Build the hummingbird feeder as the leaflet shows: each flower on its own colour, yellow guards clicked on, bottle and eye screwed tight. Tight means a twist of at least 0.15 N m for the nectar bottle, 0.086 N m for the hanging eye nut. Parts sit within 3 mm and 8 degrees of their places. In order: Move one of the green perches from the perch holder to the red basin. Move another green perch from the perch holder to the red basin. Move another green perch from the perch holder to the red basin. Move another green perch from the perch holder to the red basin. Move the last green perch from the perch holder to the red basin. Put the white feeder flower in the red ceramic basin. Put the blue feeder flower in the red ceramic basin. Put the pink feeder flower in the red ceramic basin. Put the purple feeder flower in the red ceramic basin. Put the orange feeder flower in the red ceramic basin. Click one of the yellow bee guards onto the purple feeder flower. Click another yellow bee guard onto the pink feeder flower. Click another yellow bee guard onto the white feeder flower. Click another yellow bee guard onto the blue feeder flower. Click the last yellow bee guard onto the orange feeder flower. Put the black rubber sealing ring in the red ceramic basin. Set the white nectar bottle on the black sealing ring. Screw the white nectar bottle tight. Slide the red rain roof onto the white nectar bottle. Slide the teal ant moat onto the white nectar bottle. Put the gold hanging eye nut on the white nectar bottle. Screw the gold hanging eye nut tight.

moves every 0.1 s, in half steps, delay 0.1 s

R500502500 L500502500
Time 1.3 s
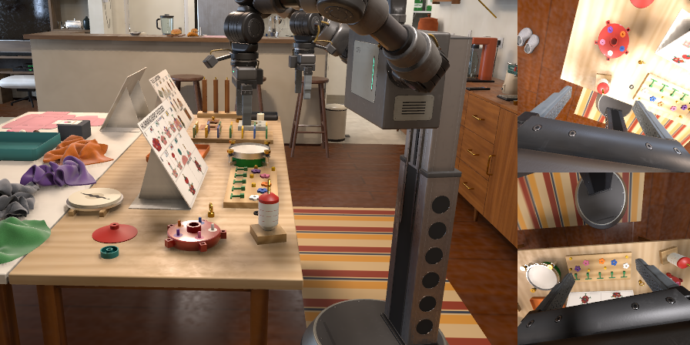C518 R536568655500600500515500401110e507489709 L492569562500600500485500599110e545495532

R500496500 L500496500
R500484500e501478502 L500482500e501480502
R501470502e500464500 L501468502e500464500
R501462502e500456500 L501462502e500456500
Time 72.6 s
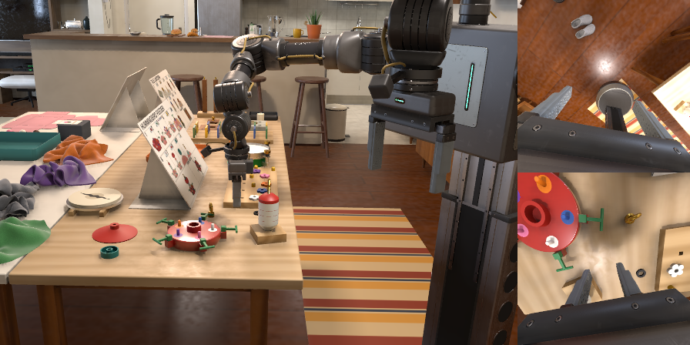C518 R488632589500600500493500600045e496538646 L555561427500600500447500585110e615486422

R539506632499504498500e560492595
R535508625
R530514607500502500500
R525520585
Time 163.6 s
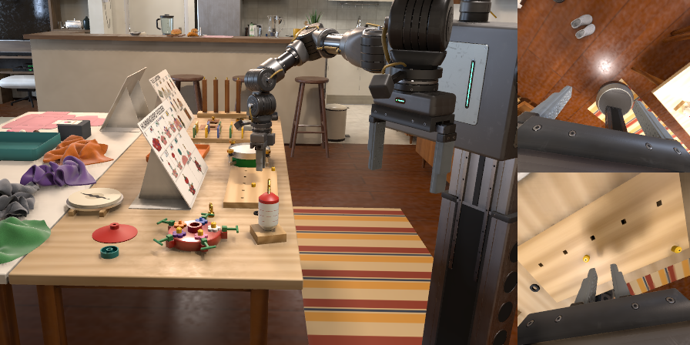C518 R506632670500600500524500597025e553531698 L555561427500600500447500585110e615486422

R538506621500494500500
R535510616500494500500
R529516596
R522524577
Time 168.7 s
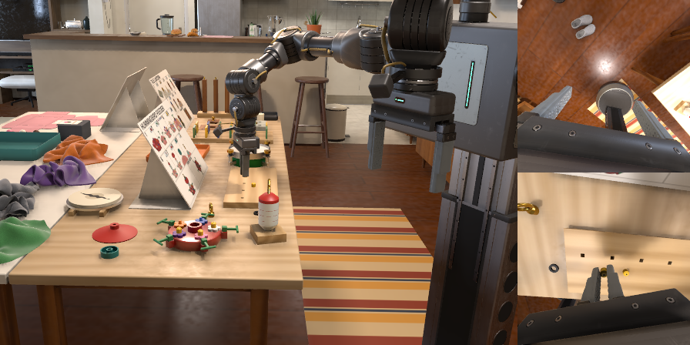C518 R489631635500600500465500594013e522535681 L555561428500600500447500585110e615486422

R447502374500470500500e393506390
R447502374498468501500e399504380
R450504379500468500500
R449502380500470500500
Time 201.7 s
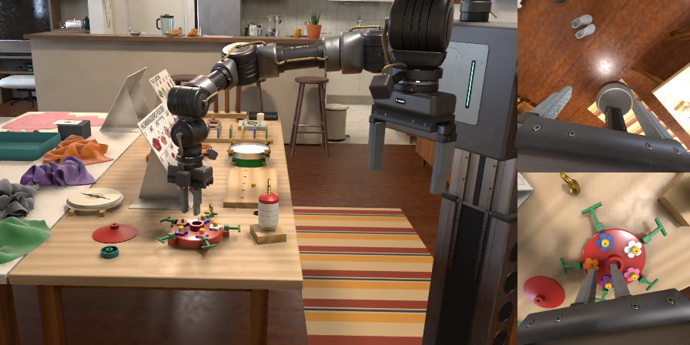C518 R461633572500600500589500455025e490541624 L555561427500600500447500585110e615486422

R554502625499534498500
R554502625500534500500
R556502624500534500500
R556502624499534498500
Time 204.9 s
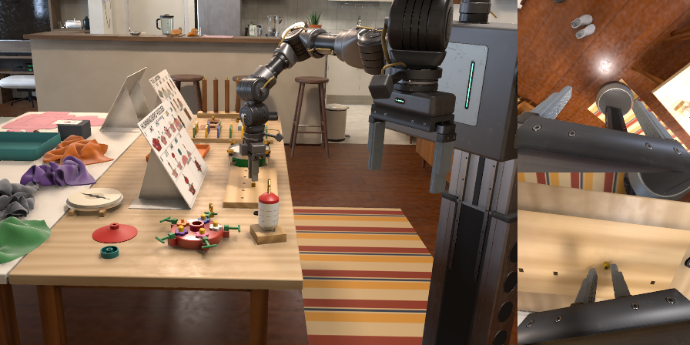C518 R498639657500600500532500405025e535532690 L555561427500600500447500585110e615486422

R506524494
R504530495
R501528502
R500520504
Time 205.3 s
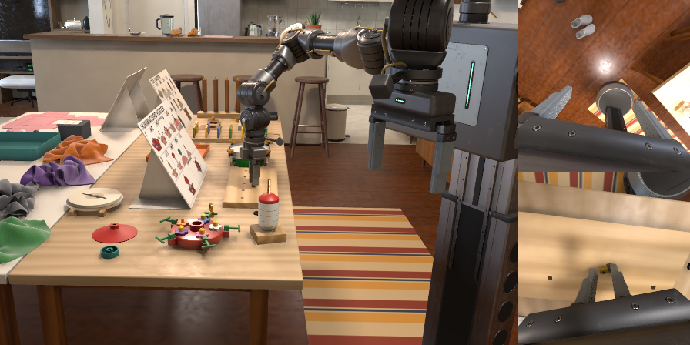C518 R499644656500600500532500405025e532533688 L555561427500600500447500585110e615486422

hold
hold
R501504502499500498475
hold
hold
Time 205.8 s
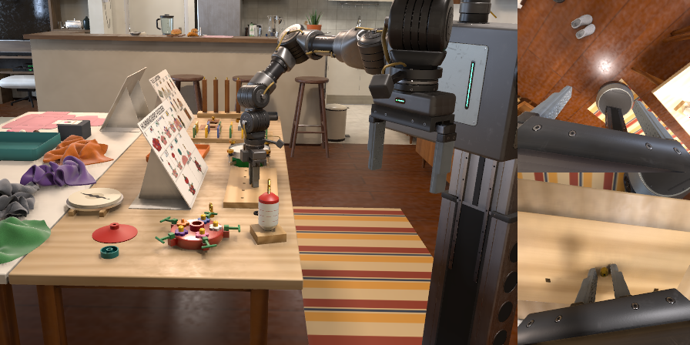C518 R499644656500600500532500405025e532533688 L555561427500600500447500585110e615486422

hold
hold
hold
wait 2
R501488502
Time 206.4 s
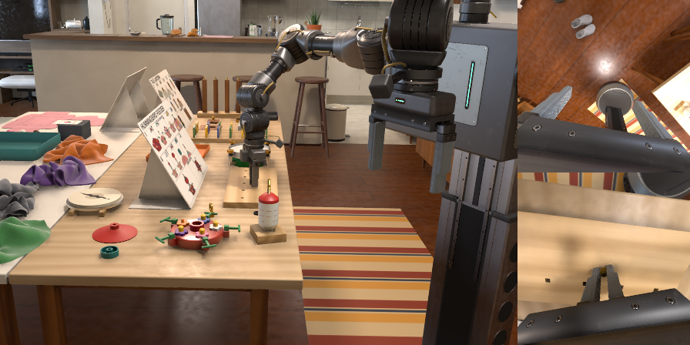C518 R499644656500600500532500405013e532533688 L555561427500600500447500585110e615486422

R499468498
R488450484
R477448460500502500500
R459458427500504500500
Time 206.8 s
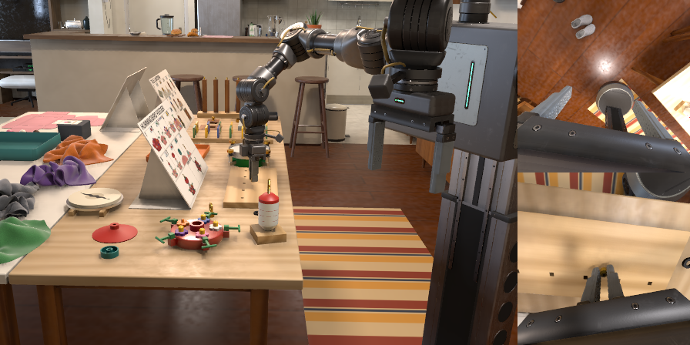C518 R497636653500600500532500405013e533532689 L555561427500600500447500585110e615486422

R445474402500506500500
R437490388501508497500e399528422
R434500383499508498500e390526401
R433502381500508500500
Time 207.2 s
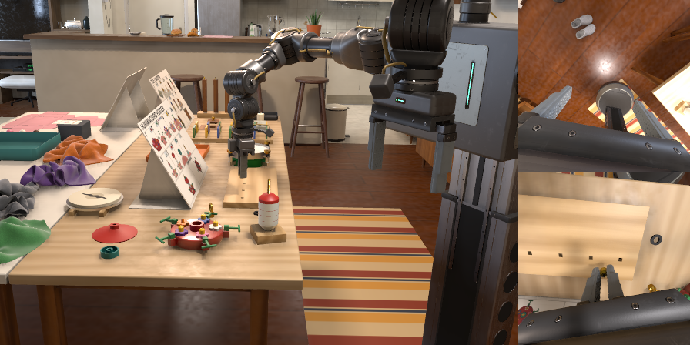C518 R486631633500600500527500404013e518536677 L555561427500600500447500585110e615486422

R436504382500508500500
R437502379500508500500
R436504382500506500500
R434502379498506501500
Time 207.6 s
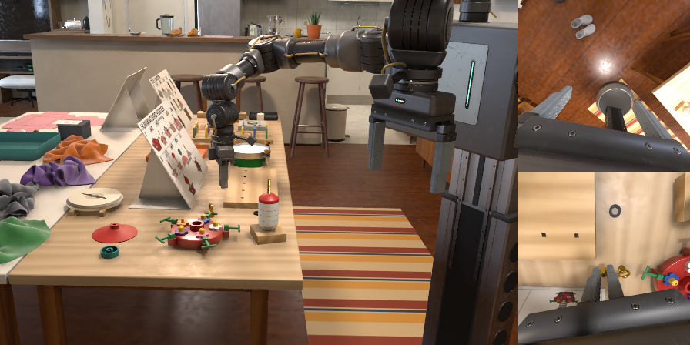C518 R475631612501600500522500403013e505540662 L555561427500600500447500585110e615486422

R436504382500508500500e432498355
R437504384501508502500e443490349
R438504390501506502500e457494350
R449508405498504501500e468502362
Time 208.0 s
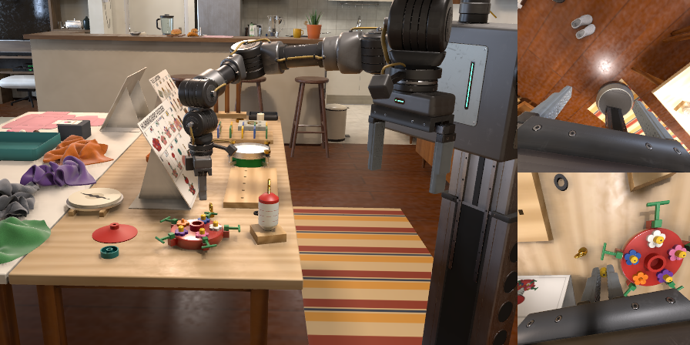C518 R460631584501600500517500401013e491541630 L555561427500600500447500585110e615485422

R461514426498504501500
R475520459
R489526485
R498522501
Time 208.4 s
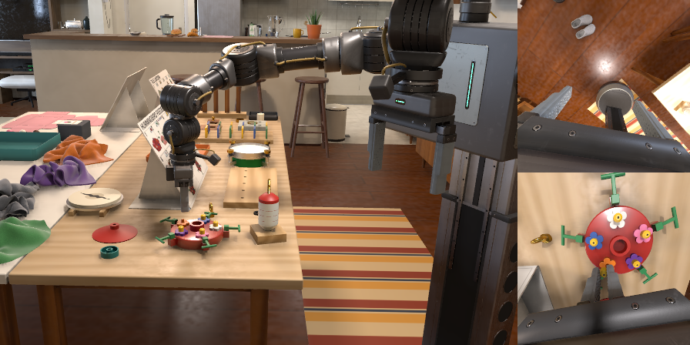C518 R452634570501600500514500401013e489543616 L555561427500600500447500585110e615486422

R501512502
hold
R501504502
hold
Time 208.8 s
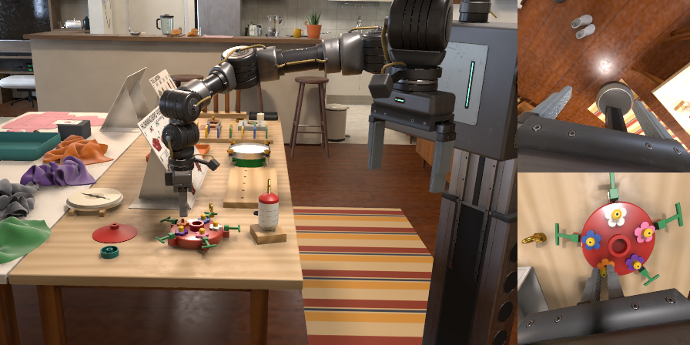C518 R452636570500600500515499401013e489544616 L555561427500600500447500585110e615486422

hold
hold
hold
hold
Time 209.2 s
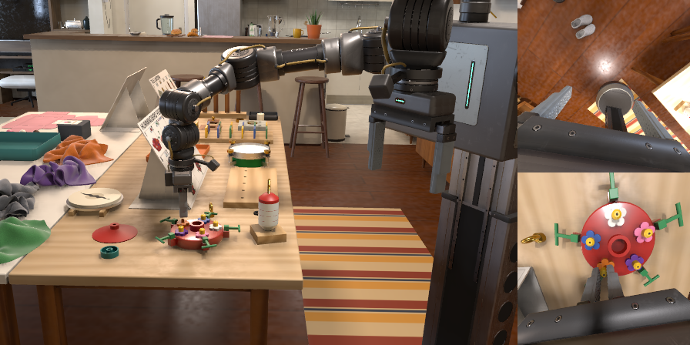C518 R452636570500600500515499401013e489544616 L555561427500600500447500585110e615486422

R502500503
hold
R502500503
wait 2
R501502502
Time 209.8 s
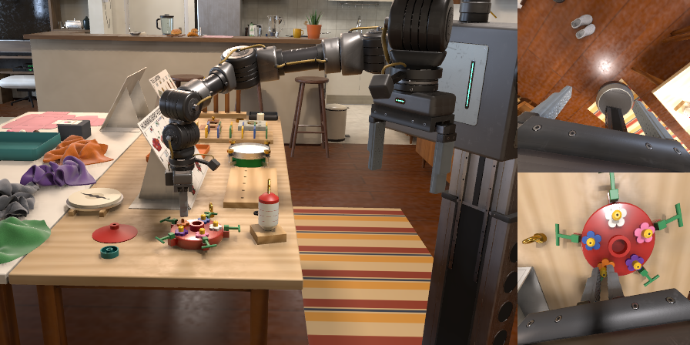C518 R452636570500600500515499401013e489544616 L555561427500600500447500585110e615486422

hold
R499506498
R497510495
R498512497
R498510501501500502500
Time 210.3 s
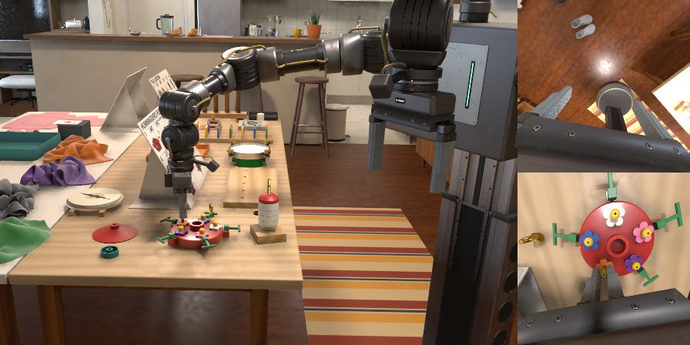C518 R452637569501600500515499401013e489545614 L555561427500600500447500585110e615486422

R499510503
R501512502500500500500
hold
hold
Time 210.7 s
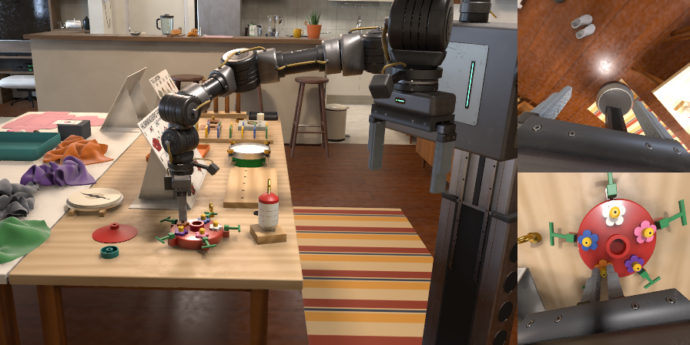C518 R452639569500600500515500401013e489546614 L555561427500600500447500585110e615486422

hold
R502510503
R502514503
R501516502
R501512502
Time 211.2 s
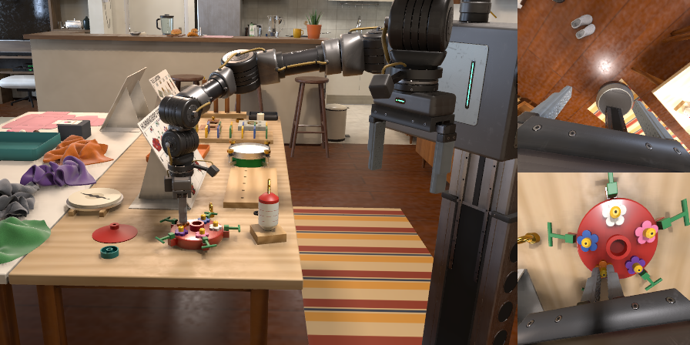C518 R452640569500600500515500401013e489546613 L555561427500600500447500585110e615486422

hold
hold
R501510502
R501506502
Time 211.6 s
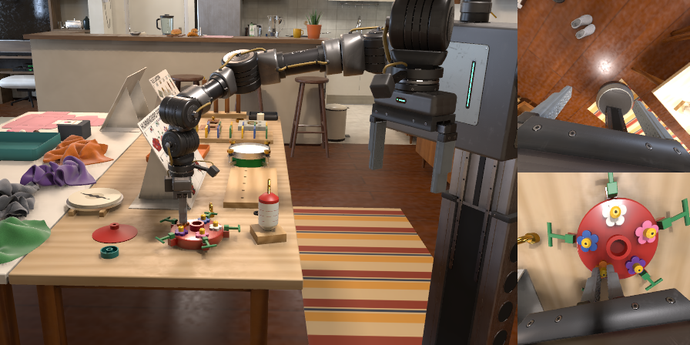C518 R452640569500600500514500401013e489546613 L555561427500600500447500585110e615486422

R501500502
R501494502
R501492502
R501490502
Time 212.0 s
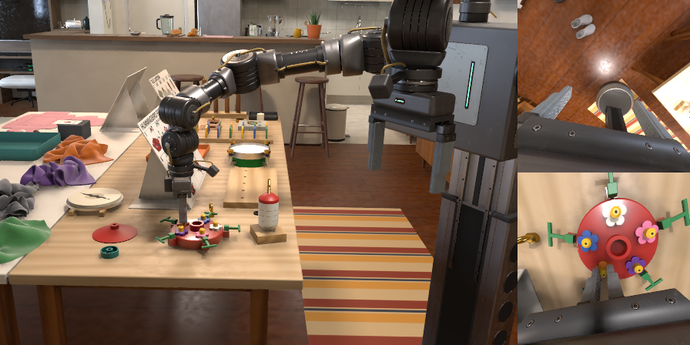C518 R452639569501600500515500401013e489546614 L555561427500600500447500585110e615486422

hold
R500494504
hold
hold
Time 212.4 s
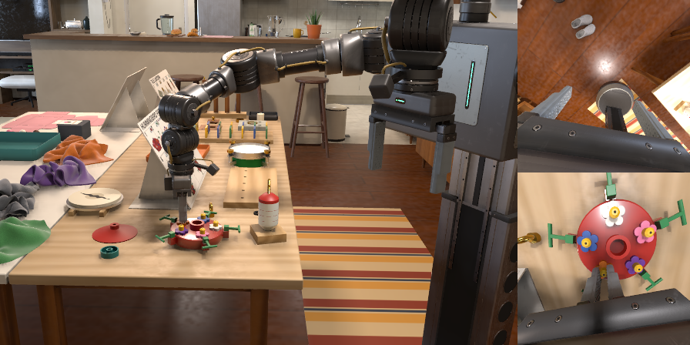C518 R452638569500600500515500401013e489546614 L555561427500600500447500585110e615486422

hold
hold
R501502502
R501506502
R501508502
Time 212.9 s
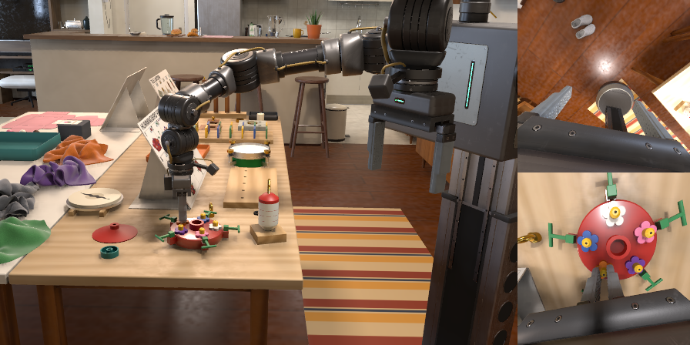C518 R452639569500600500515500401013e489546614 L555561427500600500447500585110e615486422

R504508503500500500514
R505506502500500500509
hold
R504502503
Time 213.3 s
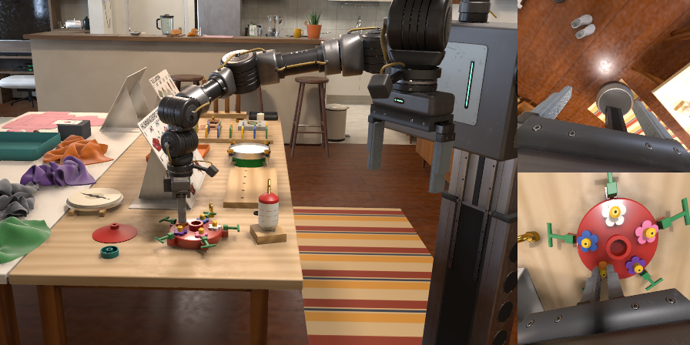C518 R452640569500600500515500401022e489546613 L555561427500600500447500585110e615486422

R500500504
R500486504
R506472506500500500516
R526468522500498500500
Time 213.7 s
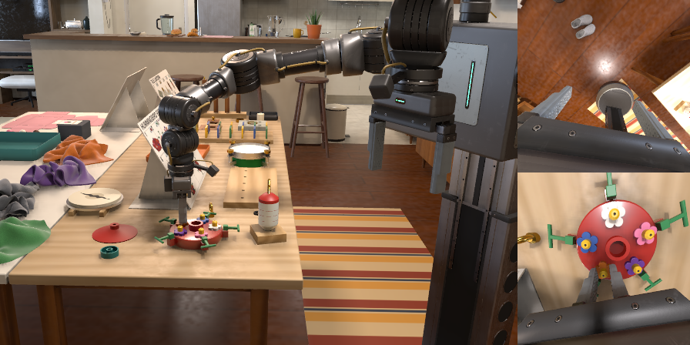C518 R452639569500600500515500401022e489546614 L555561427500600500447500585110e615486422

R550476543500496500500
R574486562497492499500e510486575
R590494575499490498500e517488584
R599498582500490500500e522490584
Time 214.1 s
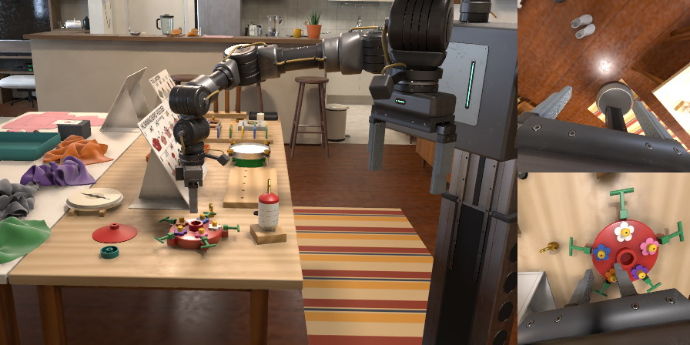C518 R461633576500600500517500402038e491543627 L555561427500600500447500585110e615486422

R602502583500490500500e526494579
R603504582499490498500e529498573
R604508584499488498500e534496573
R599514582499488498500
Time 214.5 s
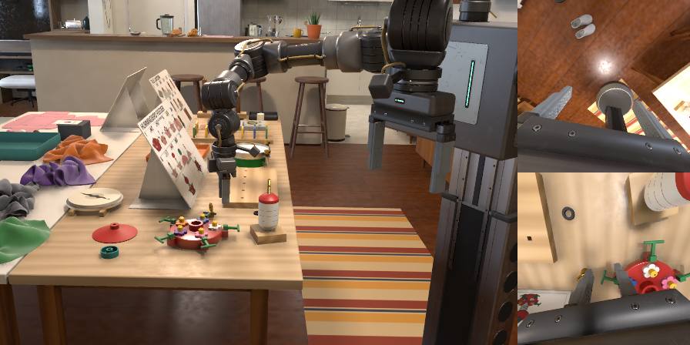C518 R484632594499600500525500403038e500541654 L555561427500600500447500585110e615486422

R590522575499490498500
R572536558499494498500
R551548542499496498500
R524546523
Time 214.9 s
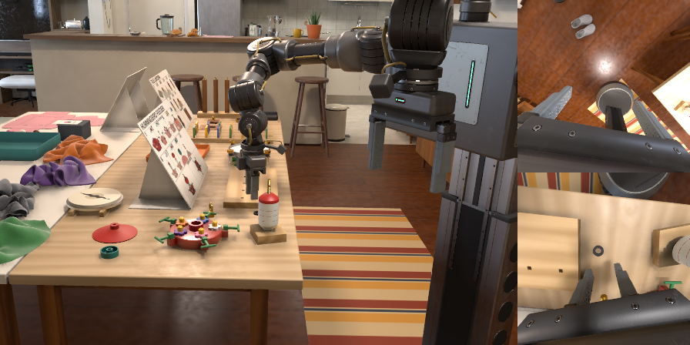C518 R499636606499600500531500405038e507542664 L555561428500600500447500585110e615486422

R508538509
R501524502
R501514502500500500500
hold
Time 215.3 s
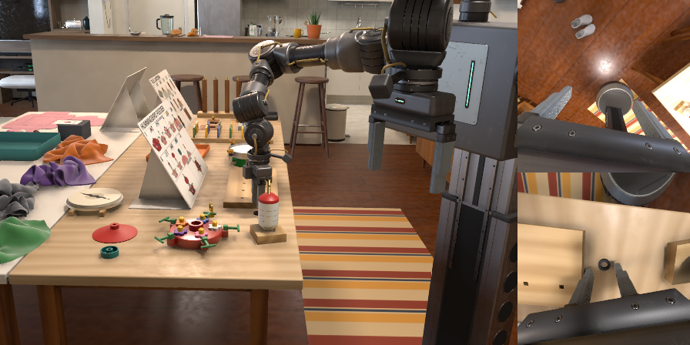C518 R502643609500600500532500405038e508545665 L555561427500600500447500585110e615486422

hold
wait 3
R499504503
R499506503
hold
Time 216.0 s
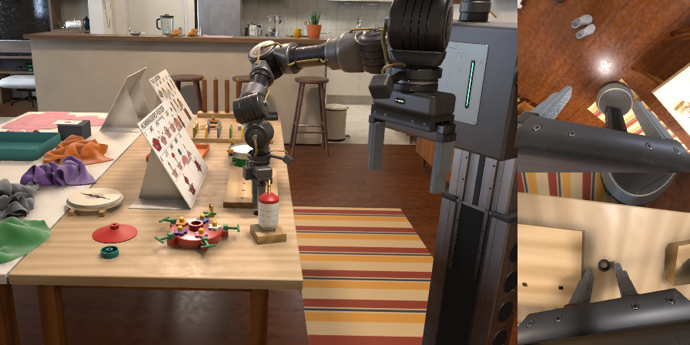C518 R502644609500600500532500405038e508545665 L555561427500600500447500585110e615486422

hold
hold
R499514503
R501526502
R501532502
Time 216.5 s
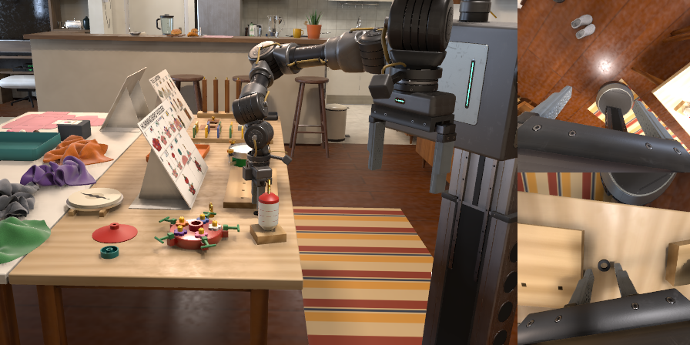C518 R502645609500600500532500405038e508546664 L555561427500600500447500585110e615486422

R501528502
R499518503
hold
hold
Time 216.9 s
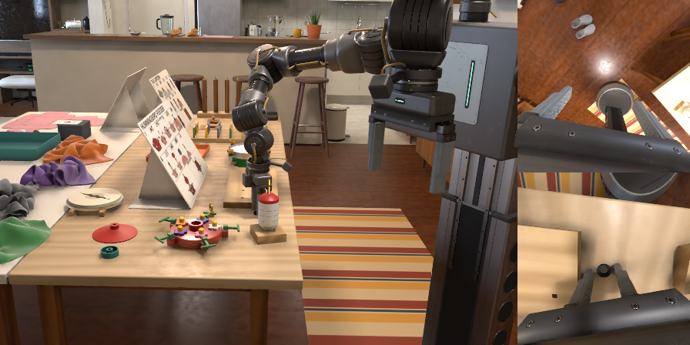C518 R502649609500600500532500405038e508548663 L555561427500600500447500585110e615486422

R502504503500500500462
hold
hold
hold
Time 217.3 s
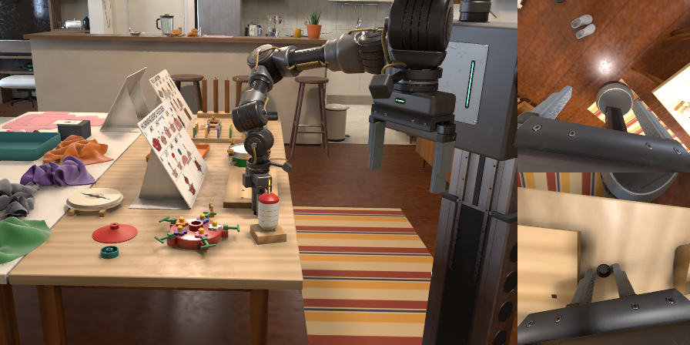C518 R502649609500600500532500405027e508548663 L555561427500600500447500585110e615486422

hold
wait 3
R499488503
R498468501499496498500
R492446493500490500500
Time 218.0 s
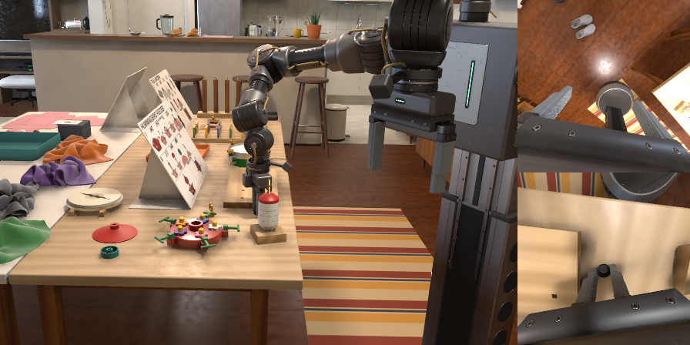C518 R502649609500600500532500405024e508547663 L555561427500600500447500585110e615486422

R483436482500482500500e472472467
R460434458500470500500e457472444
R440444435500462500500e443478415
R423464415500458500500e435488392
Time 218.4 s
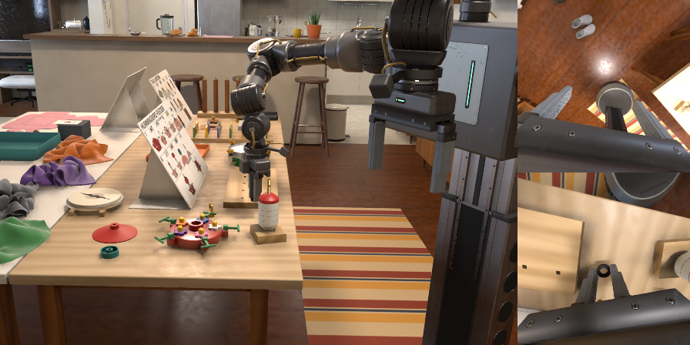C518 R497634602500600500547500412024e503541659 L555561427500600500447500585110e615485422

R416484407500458500500e432480375
R414496404500456500500e437484363
R414500404500456500500e447488360
R418504406500458500500e458496360
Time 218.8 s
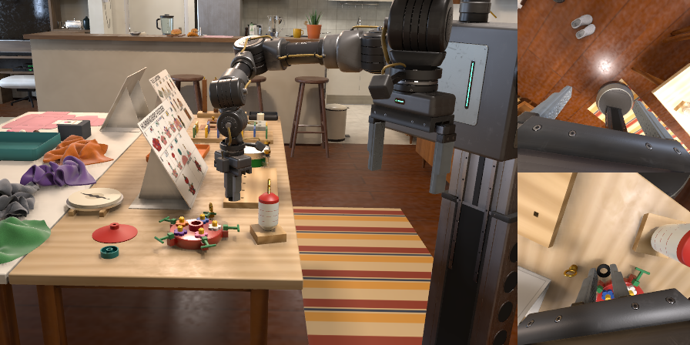C518 R480630583500600500571500430024e493538637 L555561427500600500447500585110e615485422

R423506415498464501500e469500371
R433508425499472503500e478500379
R448514444499482503500e485506396
R467520466e493508422
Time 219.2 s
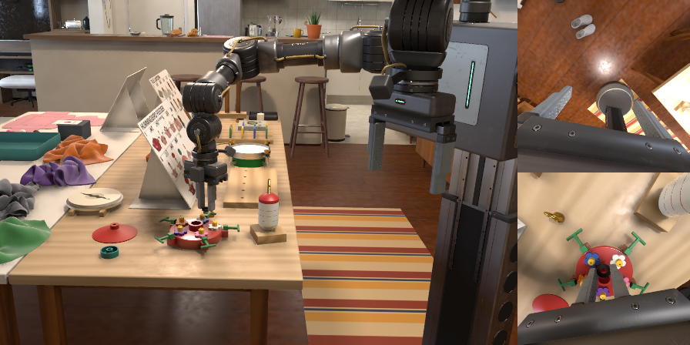C518 R466631568501600500585499447024e489538622 L555561427500600500447500585110e615486422

R489528488
R499522503
R501512506
hold
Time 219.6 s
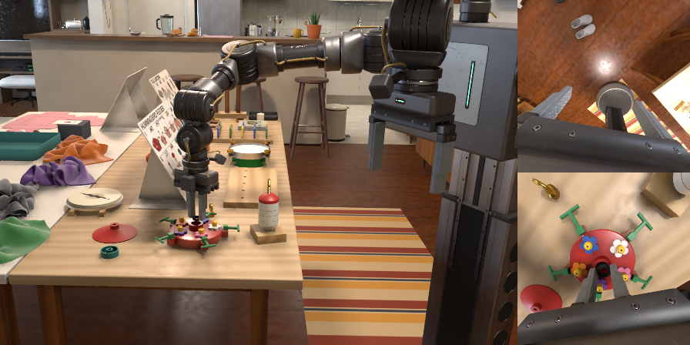C518 R462635563500600500586500450024e489541615 L555561427500600500447500585110e615486422

R501504502
hold
hold
hold
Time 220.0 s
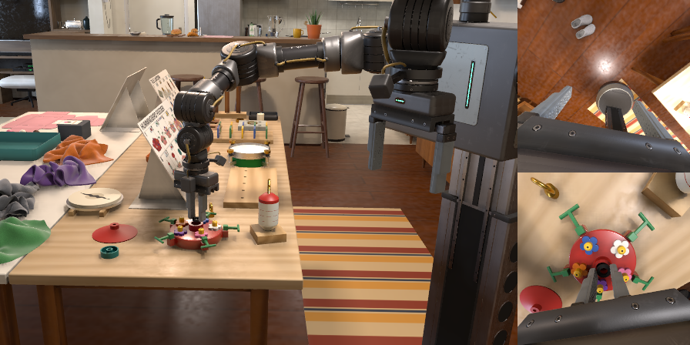C518 R462635563500600500586500450024e489541615 L555561427500600500447500585110e615486422

hold
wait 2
R502500503
hold
hold
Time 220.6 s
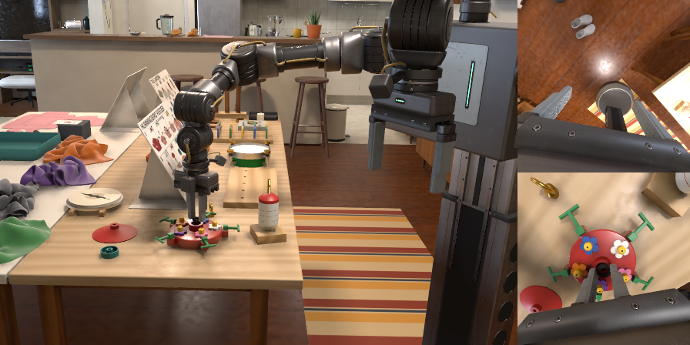C518 R462635563500600500586500450024e489541615 L555561427500600500447500585110e615486422

hold
R497508504
R496516505
R497516504
R499512503
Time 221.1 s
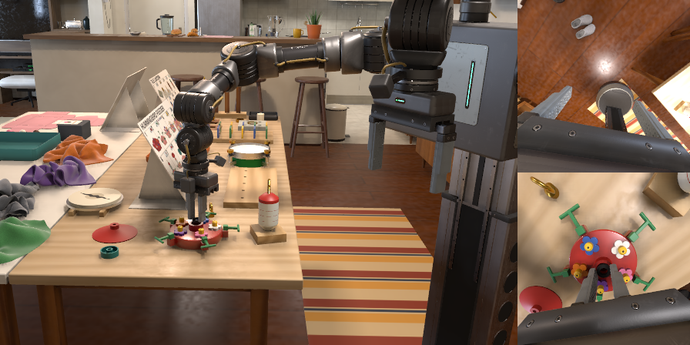C518 R462637563500600500586500450024e489542614 L555561427500600500447500585110e615486422

hold
R502506503
hold
R502504503500500500515
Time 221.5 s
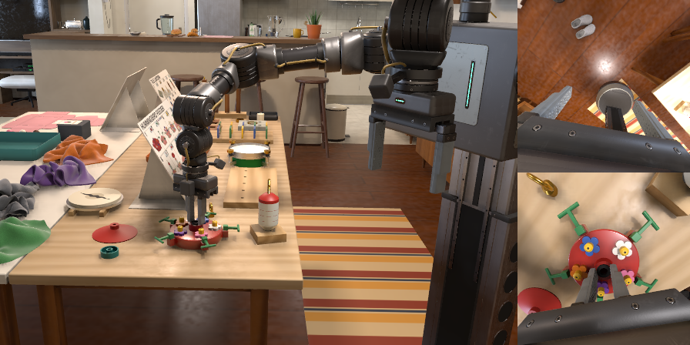C518 R461638563500600500586500450024e489542614 L555561427500600500447500585110e615486422

R502502503500500500509
hold
hold
hold
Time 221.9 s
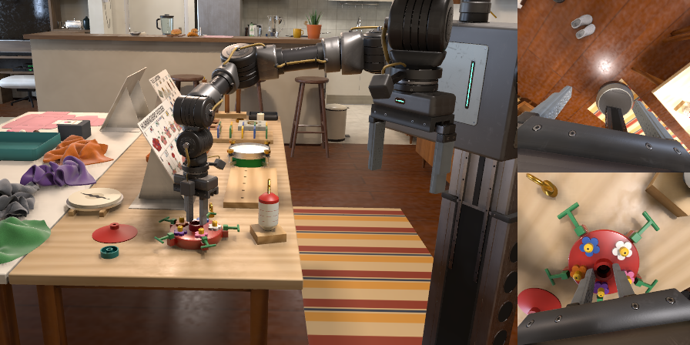C518 R462638563500600500586500450033e489542614 L555561427500600500447500585110e615486422

hold
R504496500500500500484
R509490495
R514492492
R515498494
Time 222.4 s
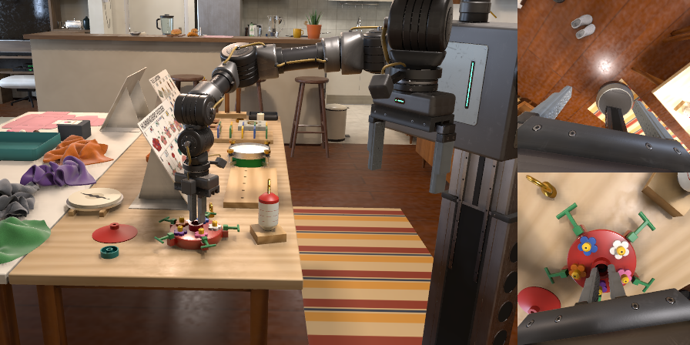C518 R463636562500600500586500450017e489542614 L555561427500600500447500585110e615486422

R511502496
hold
R501510502
R500516504
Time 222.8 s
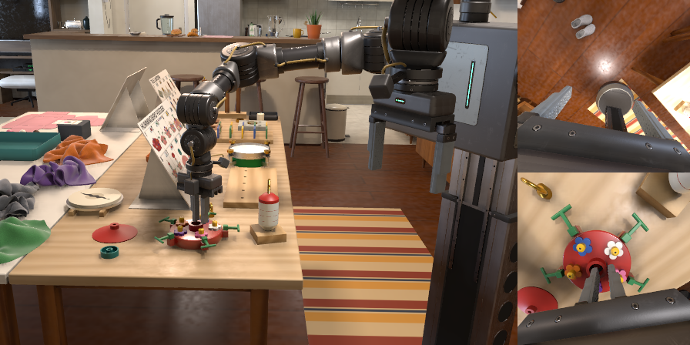C518 R464637561500600500586500450017e489542614 L555561427500600500447500585110e615486422

R500518504
R500518504
R501518502
R501516502
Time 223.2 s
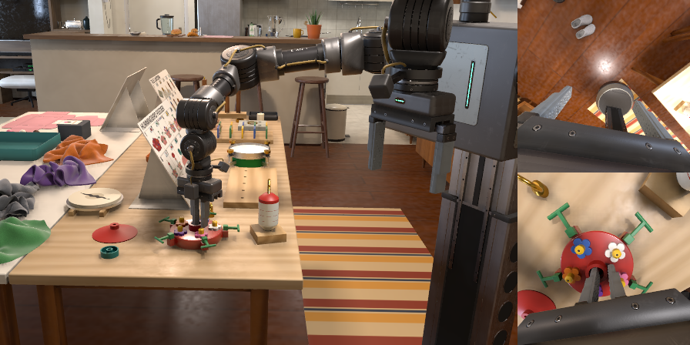C518 R464640561500600500586500450017e489544613 L555561427500600500447500585110e615486422

R501512502
R502504503
R502492503
R500482504
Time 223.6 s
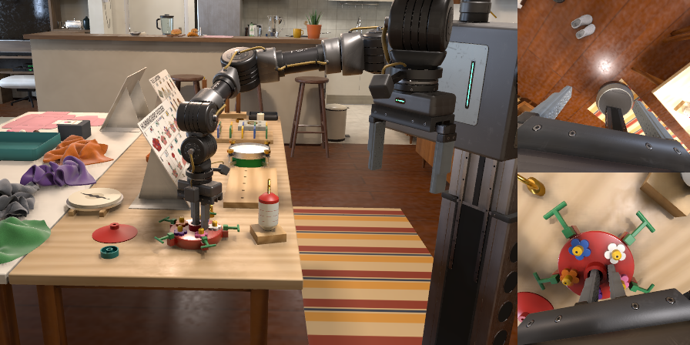C518 R464641561500600500586500450017e489545613 L555561427500600500447500585110e615486422

R499478503
R501480502
R501488502
R497496504499500498517
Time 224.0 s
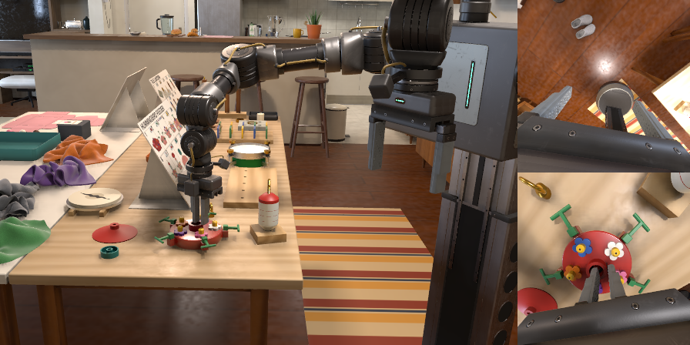C518 R464637561500600500586500450017e489542614 L555561427500600500447500585110e615486422

R490500510
R481500515
R485500513
hold
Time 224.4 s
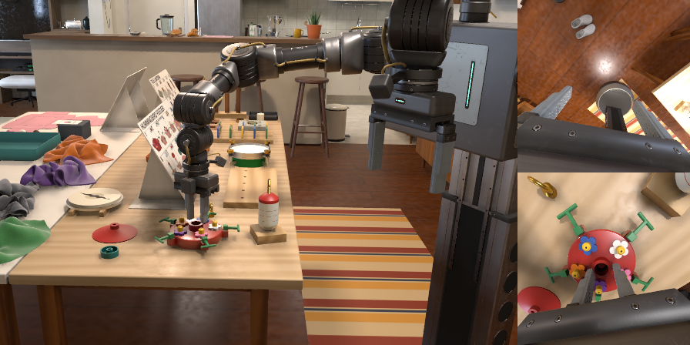C518 R462636563500600500586500450034e489542614 L555561427500600500447500585110e615486422

hold
R501502502
hold
hold
hold
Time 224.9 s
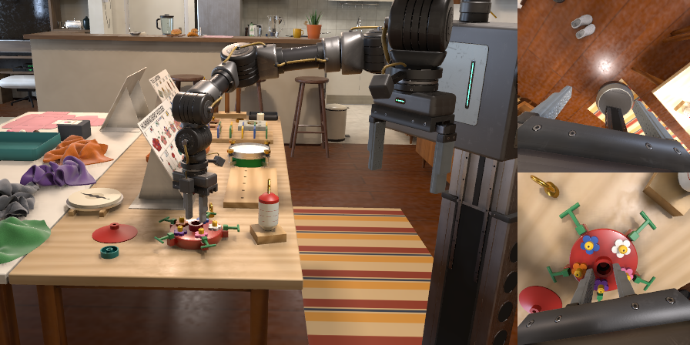C518 R461636563500600500586500450034e489542614 L555561427500600500447500585110e615486422

R502486503500490500540
R504470503500478500500
R506452503500458500500e496454481
R512444505500438500500
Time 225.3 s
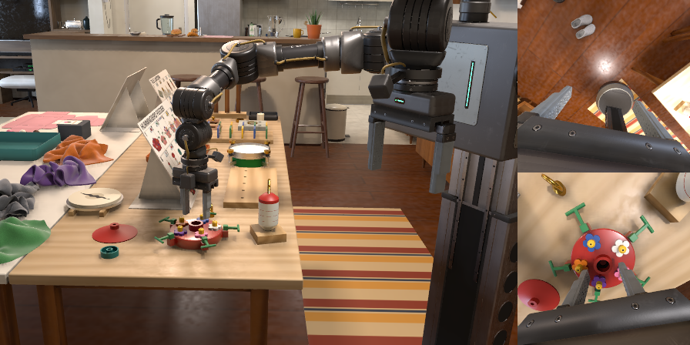C518 R462631563500600500593500463067e488538615 L555561427500600500447500585110e615486422

R519440505500426500500
R526446506500424500500
R533450506500422500500e499438487
R542458509500422500500e501440486
